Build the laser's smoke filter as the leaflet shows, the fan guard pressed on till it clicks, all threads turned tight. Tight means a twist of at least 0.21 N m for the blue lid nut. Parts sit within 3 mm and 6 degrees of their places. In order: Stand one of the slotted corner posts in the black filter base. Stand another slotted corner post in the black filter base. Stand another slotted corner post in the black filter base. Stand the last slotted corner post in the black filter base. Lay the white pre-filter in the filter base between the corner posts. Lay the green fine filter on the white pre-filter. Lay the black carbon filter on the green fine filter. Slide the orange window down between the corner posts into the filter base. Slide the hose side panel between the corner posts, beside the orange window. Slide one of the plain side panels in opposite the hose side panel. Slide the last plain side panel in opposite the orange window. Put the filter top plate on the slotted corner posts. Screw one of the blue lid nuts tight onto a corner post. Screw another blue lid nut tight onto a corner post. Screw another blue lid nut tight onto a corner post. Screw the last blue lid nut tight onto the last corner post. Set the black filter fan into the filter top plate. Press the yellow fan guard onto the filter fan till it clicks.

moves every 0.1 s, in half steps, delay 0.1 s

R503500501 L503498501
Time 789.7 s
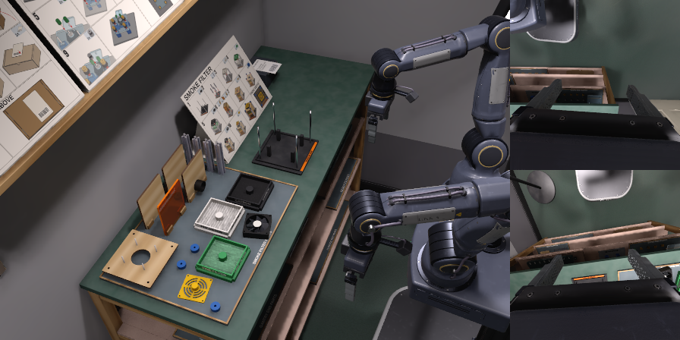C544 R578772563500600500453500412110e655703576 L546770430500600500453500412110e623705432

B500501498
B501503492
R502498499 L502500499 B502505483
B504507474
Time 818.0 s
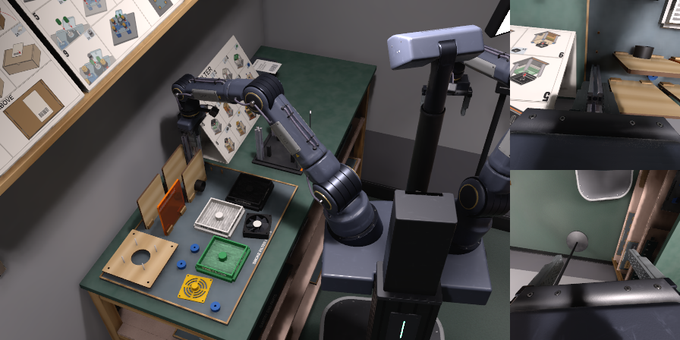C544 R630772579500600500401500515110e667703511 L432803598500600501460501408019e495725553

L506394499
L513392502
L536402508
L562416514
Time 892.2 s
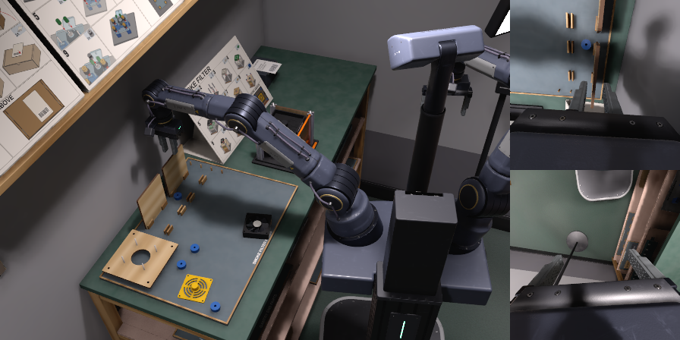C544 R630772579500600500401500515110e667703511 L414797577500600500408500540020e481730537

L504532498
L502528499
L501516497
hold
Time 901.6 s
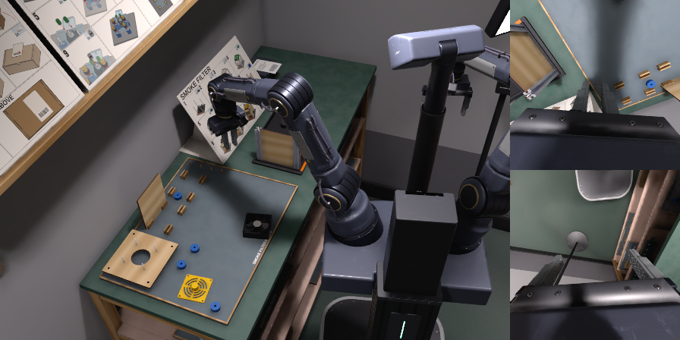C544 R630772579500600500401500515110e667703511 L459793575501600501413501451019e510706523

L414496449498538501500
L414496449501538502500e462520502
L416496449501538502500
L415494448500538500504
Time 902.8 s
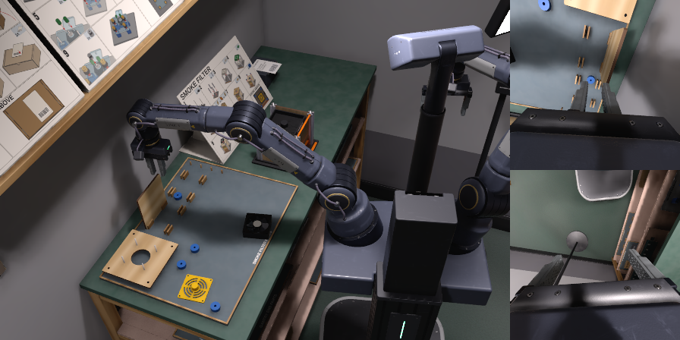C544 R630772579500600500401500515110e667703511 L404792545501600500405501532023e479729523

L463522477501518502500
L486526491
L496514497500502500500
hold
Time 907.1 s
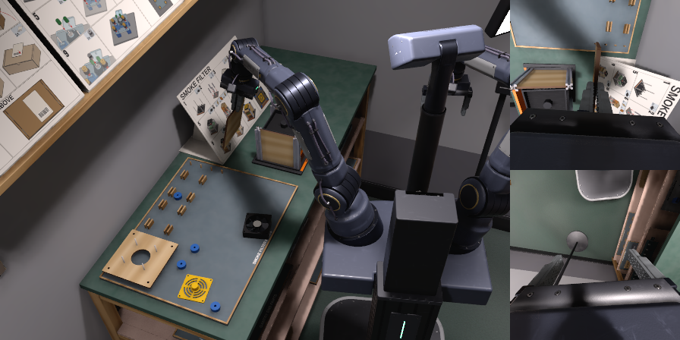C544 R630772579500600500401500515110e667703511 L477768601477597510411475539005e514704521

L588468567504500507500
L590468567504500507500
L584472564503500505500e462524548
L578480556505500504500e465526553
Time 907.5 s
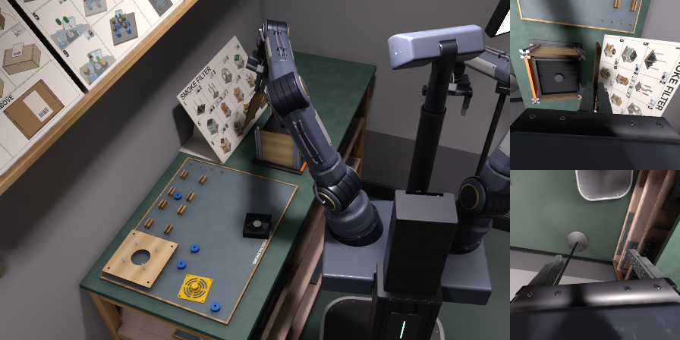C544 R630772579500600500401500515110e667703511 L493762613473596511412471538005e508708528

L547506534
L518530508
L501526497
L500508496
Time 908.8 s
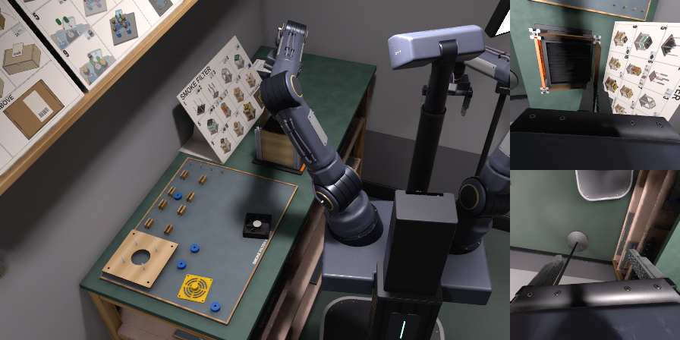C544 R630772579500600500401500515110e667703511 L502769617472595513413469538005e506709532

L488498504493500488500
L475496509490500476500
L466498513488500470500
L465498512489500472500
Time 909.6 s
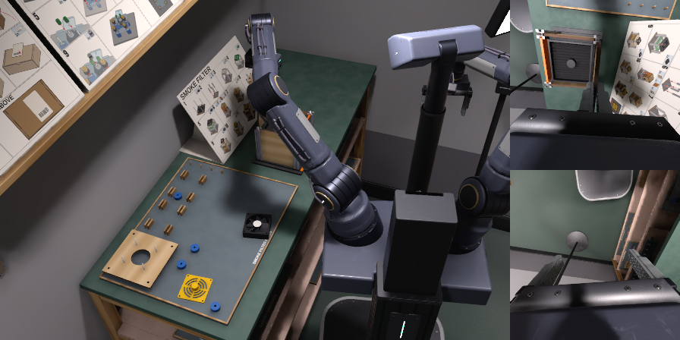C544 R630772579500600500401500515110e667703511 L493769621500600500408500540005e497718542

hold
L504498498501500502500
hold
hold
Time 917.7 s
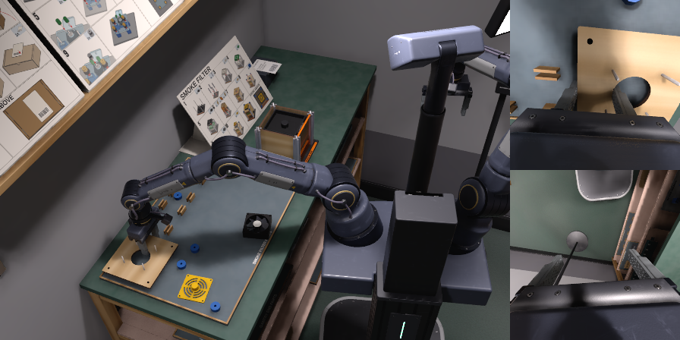C544 R630772579500600500401500515110e667703511 L399834510500600500460500408054e470742509

hold
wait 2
L503472501
L506446503
L517420516e527456504
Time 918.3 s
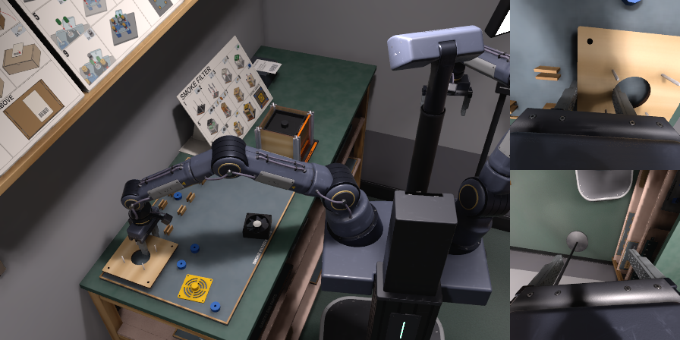C544 R630772579500600500401500515110e667703511 L399831511500600500460500408054e472739509

L535412531
L554426550
L571448569
L578466578
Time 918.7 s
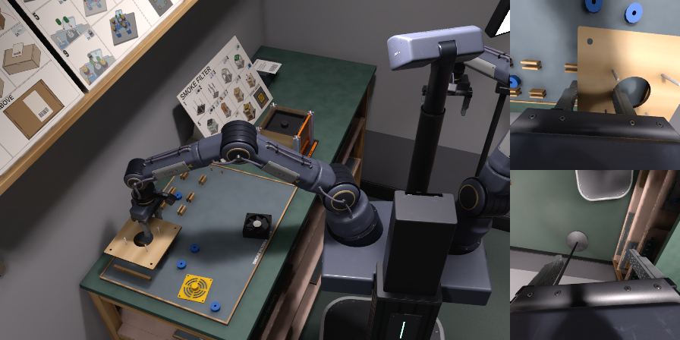C544 R630772579500600500401500515110e667703511 L408816519499600500460500408054e482726513

L582470581
L582472581
L580474578
L581474579
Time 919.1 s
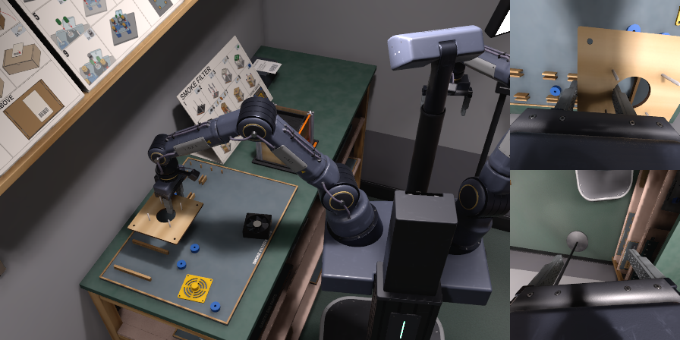C544 R630772579500600500401500515110e667703511 L425810536499600500460500408054e494715519

L583474578
L584472580
L582472581
L581474579
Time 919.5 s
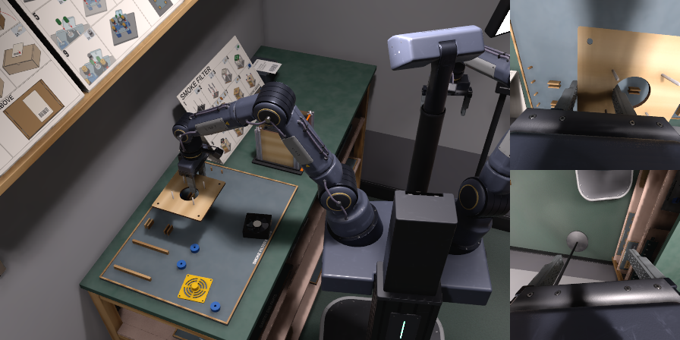C544 R630772579500600500401500515110e667703511 L442805552499600500460499408054e505708521

L582474581
L580474578
L581472579
L582474577
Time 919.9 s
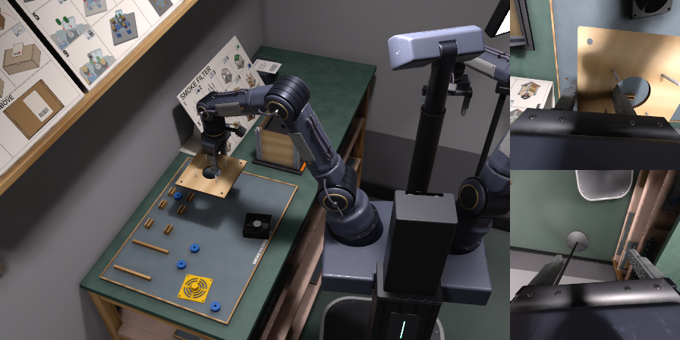C544 R630772579500600500401500515110e667703511 L459800569499600500460499408054e511706522

L583474578
L584474580
L581474579
L582472581
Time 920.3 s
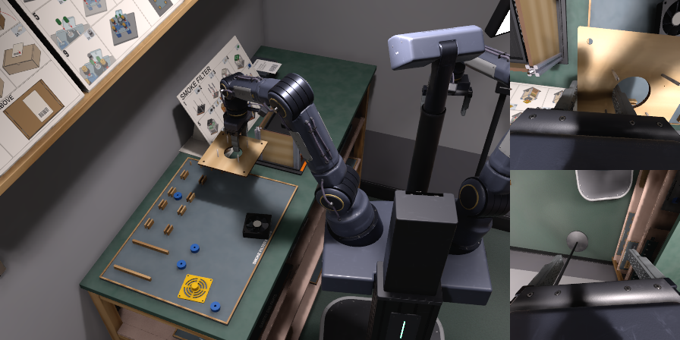C544 R630772579500600500401500515110e667703511 L476795586499600500460499408054e511706523

L581472579e464518522
L580474578e460522531
L578474578
L584474580
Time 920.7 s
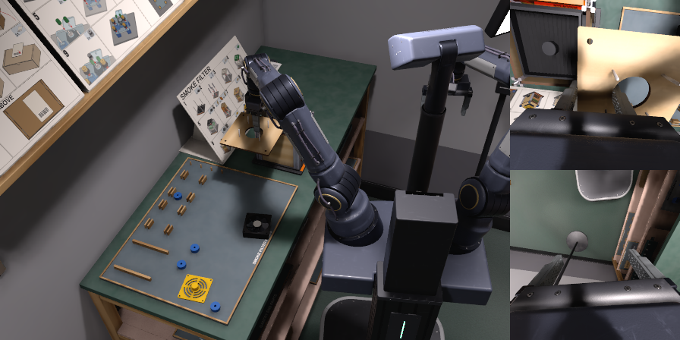C544 R630772579500600500401500515110e667703511 L495789604500600500460499408054e503710529

L580480578
L570506567
L560532557
L536548533
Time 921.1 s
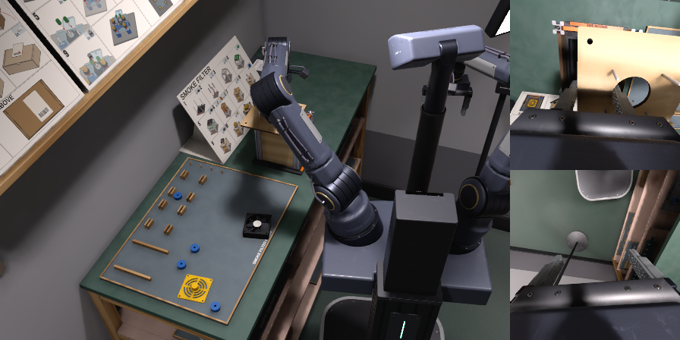C544 R630772579500600500401500515110e667703511 L509788618500600499460499408054e498717543

L516546512
L504526498
hold
hold
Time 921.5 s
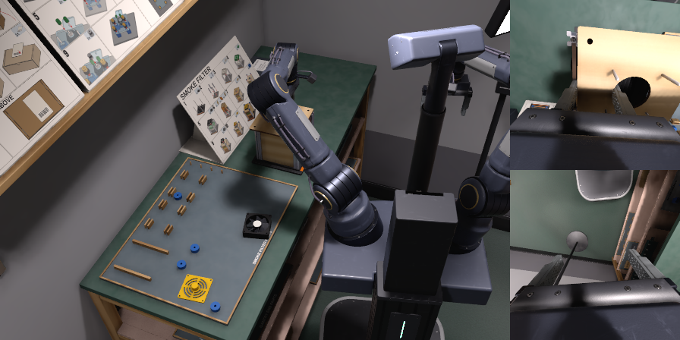C544 R630772579500600500401500515110e667703511 L512796621500600500460500408054e497719546

hold
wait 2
L500498496
hold
hold
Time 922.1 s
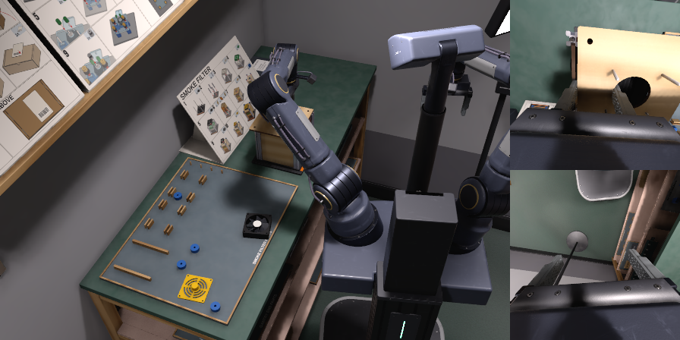C544 R630772579500600500401500515110e667703511 L512796621500600500460500408054e497719546

hold
L500498500
L502498504
L506500506
L506500508
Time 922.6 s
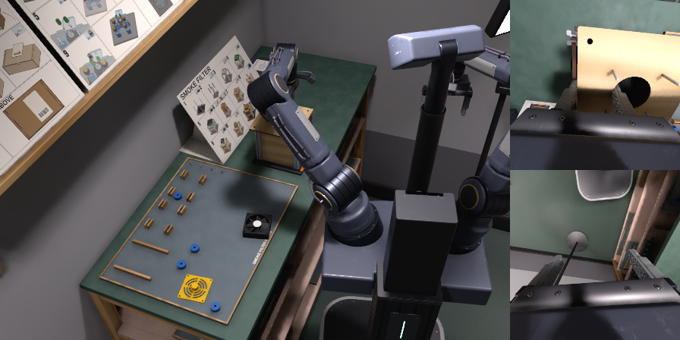C544 R630772579500600500401500515110e667703511 L512796622500600500460500408054e497719547

L506500511
L505500509e491512514
L506502508
L504500507
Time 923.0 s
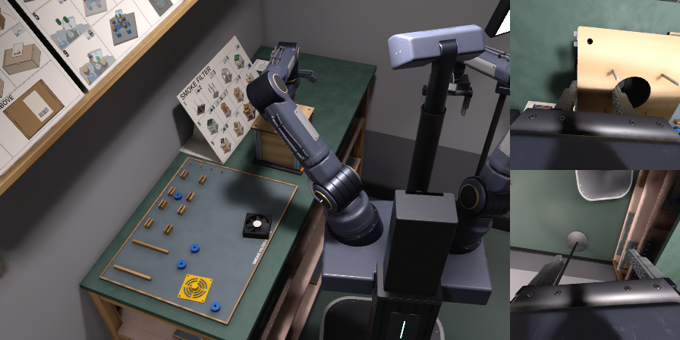C544 R630772579500600500401500515110e667703511 L513797624500600500460500408054e496721549

L506500508
L505500509
L505500509
L506500506
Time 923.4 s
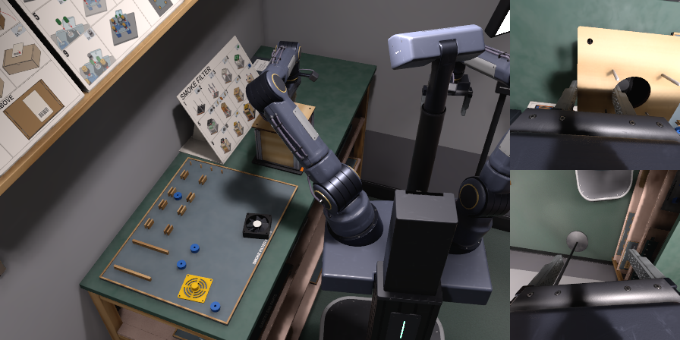C544 R630772579500600500401500515110e667703511 L514798626500600500460500408054e496723552

L504502503
L502504499
L502508499
L501510497
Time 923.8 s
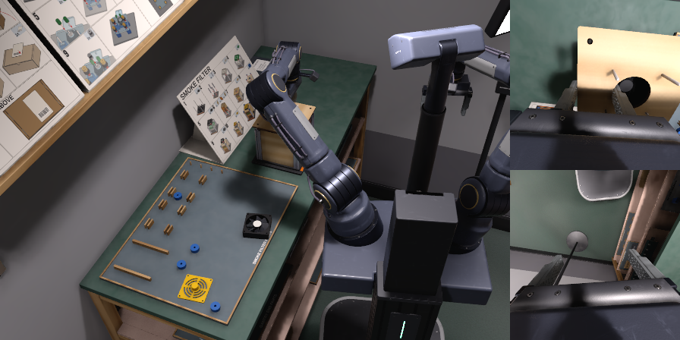C544 R630772579500600500401500515110e667703511 L514799627500600500460500408054e496723553

L501510497
L501508497
L501508497
L501506497
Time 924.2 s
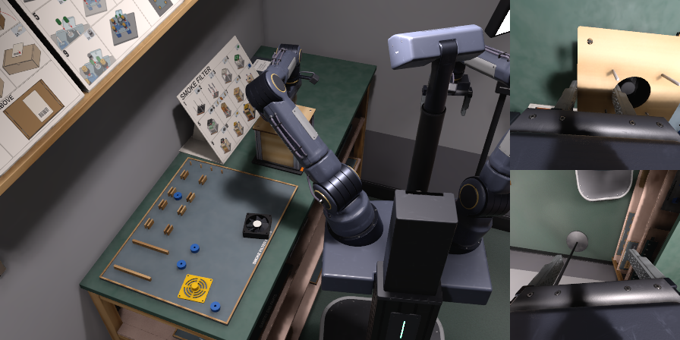C544 R630772579500600500401500515110e667703511 L514801627500600500460500408054e496724553

hold
L501500497
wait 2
L501498497500500500510
L501498497500500500508
hold
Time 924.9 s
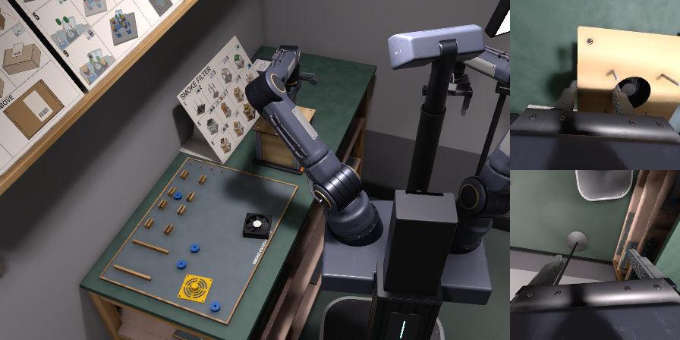C544 R630772579500600500401500515110e667703511 L514802627500600500460500408054e496724553

hold
hold
hold
L502488499
L502466499
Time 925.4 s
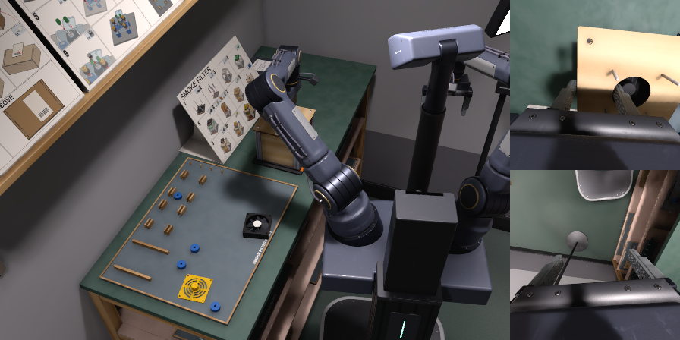C544 R630772579500600500401500515110e667703511 L514802627500600500460500408062e496724553

L501452497
L501450497
L502464499
L502482499
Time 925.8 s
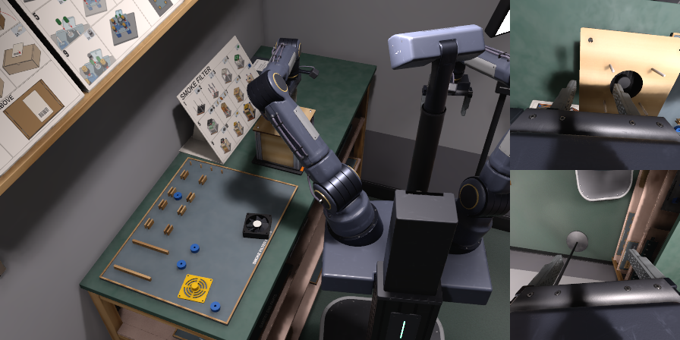C544 R630772579500600500401500515110e667703511 L514793627500600500460500408062e498722552

hold
hold
R501494497 L501494497
R501482497e500484500 L501480497e496486502
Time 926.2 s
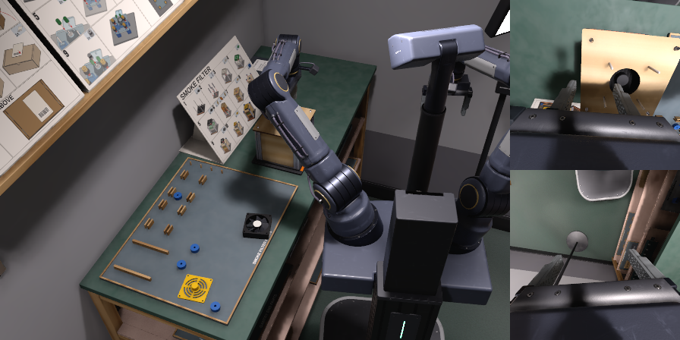C544 R630772579500600500401500515110e667703511 L514792627500600499460500408062e498721551

R501464497e500466500 L501462497e496468502
R501450497e500454500 L501450497e498456501
R501450497e498456501 L501450497e501456502
R502452499e499456503 L502452499e501456502
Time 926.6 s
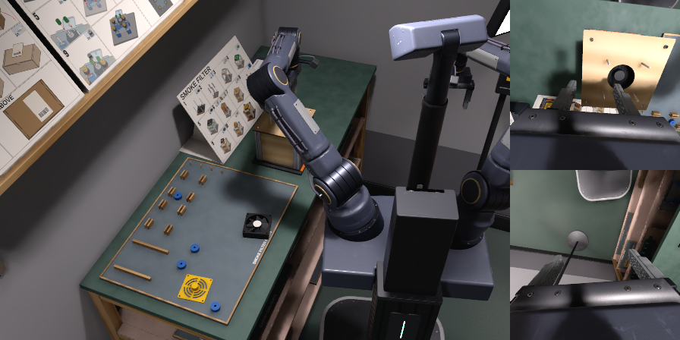C544 R630763579500600500401500515110e667695510 L514783627500600500460500408062e497714551

R502466499e500458504 L501466497e497462504
R501486497 L501484497
hold
hold
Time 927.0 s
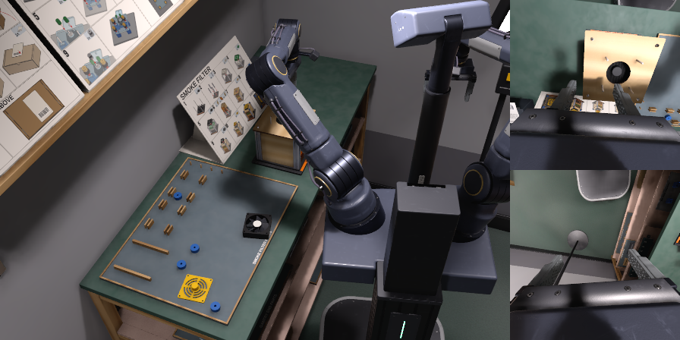C544 R630759579500600500401500515110e667690511 L514779627500600499460500408062e497709552

hold
hold
hold
B501497506
B504491518
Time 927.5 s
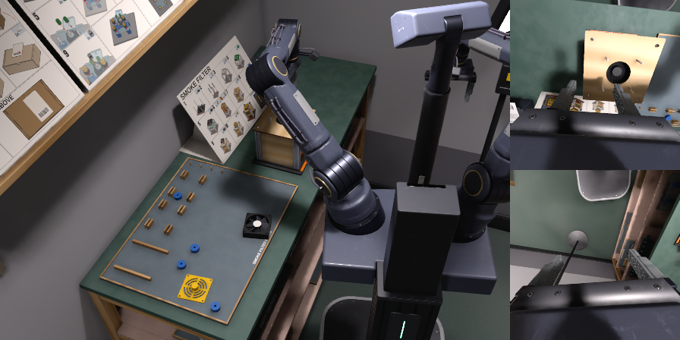C544 R630759579500600500401500515110e668690511 L514779627500600500460500408062e497709551

B508485531
B511479542
B513475552
B516469563
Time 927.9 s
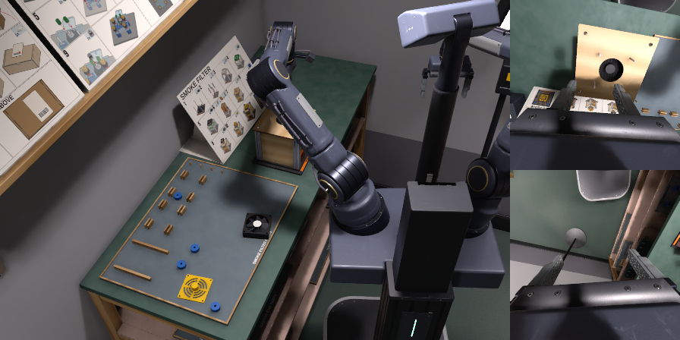C544 R629759585500600500400500506110e674690523 L509779621500600500469500405062e500709543

B518467569
B519464575
B520463579
B521462581
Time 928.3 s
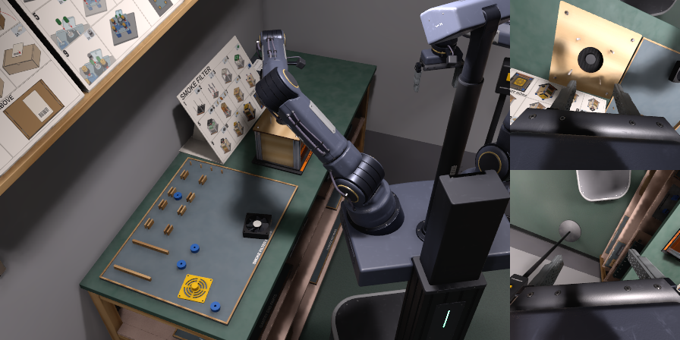C544 R624759597500600500401500485110e681690546 L499779608500600500489500401062e507709529

L504498498 B521462579
B520463576
B518466570
B516470562
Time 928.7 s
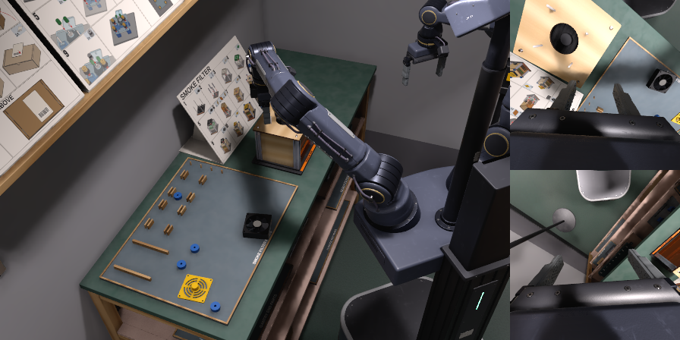C544 R617759609500600500407500463110e683690572 L493779591500600500512500401062e517709516

R501498497 B513475552
B511480542
B507486530
B504492517
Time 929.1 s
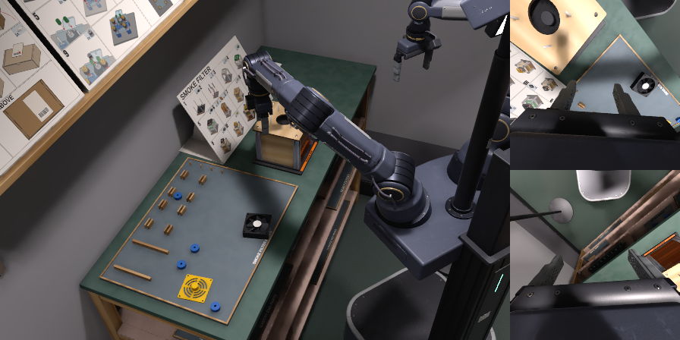C544 R611759615500600500413500450110e682690586 L490778580500600500526500403062e524709510

hold
hold
hold
hold
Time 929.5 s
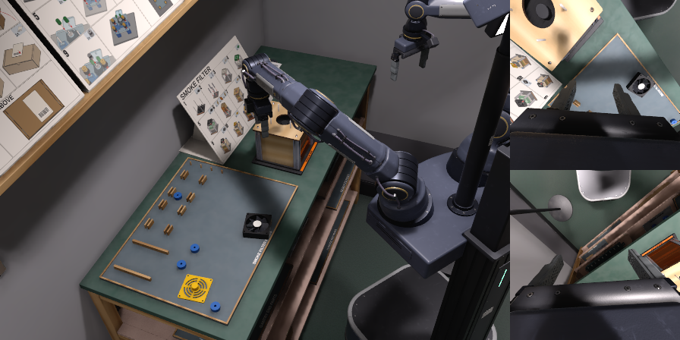C544 R610758616500600500414500448110e682690587 L490779578500600500528500404062e525709509

hold
L492492486500502500500
L481492469500504500497
L464510445500506500500
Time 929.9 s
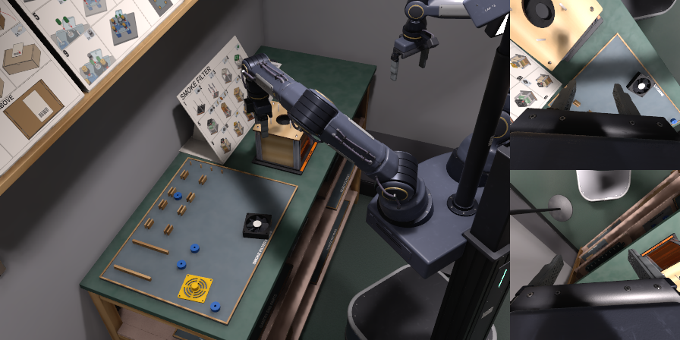C544 R610759616500600500414500448110e682690587 L488778577501600500527500404062e525708508

L450536427500510500500
L442550417500512500500
L442550417501512502500e487518466
L440550414501512502496e484522466
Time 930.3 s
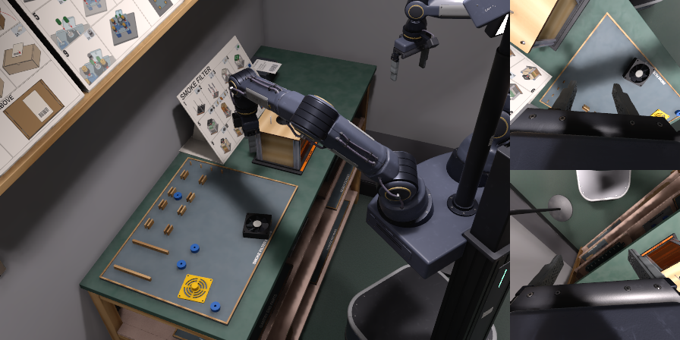C544 R609758616500600500414500449110e682690587 L477785562501600500520500402059e524710501

L438550413500512500494e480526467
L439552415498512501500e478530471
L439552415498510501500e478534471
L440552414501510502500e478538471
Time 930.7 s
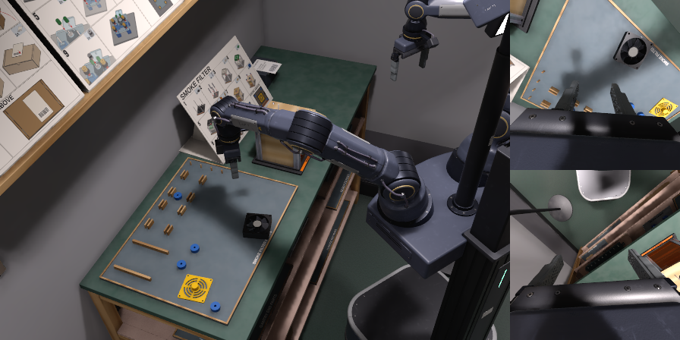C544 R609758616500600500414500449110e682690587 L464797545501600500511500401053e520716495

L441548416501512502495e477540474
L442548417498512501500e475546475
L442550417498512501500
L441552416501512502500
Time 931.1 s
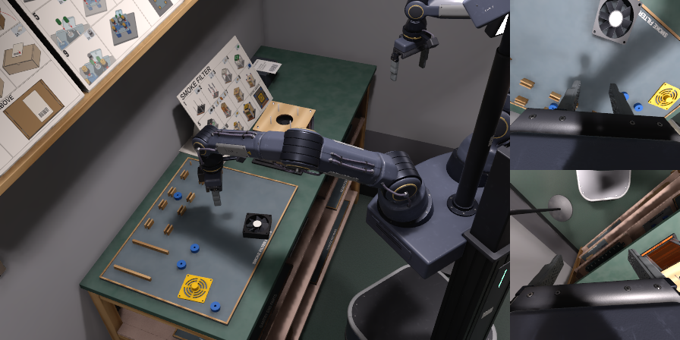C544 R609758616500600500414500449110e682690587 L451808527501600500503500400048e514726489

L441550416501512502496
L443548419498510501500
L446548424498510501500
L466546453
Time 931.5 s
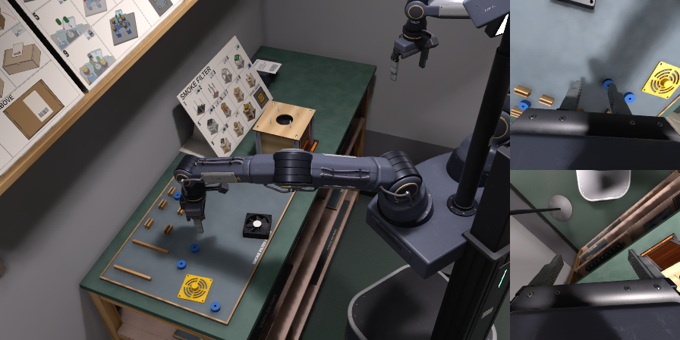C544 R609758616500600500414500448110e682690587 L438819510501600500495500400044e508739487

L486540478
L499524494499502503500
hold
hold
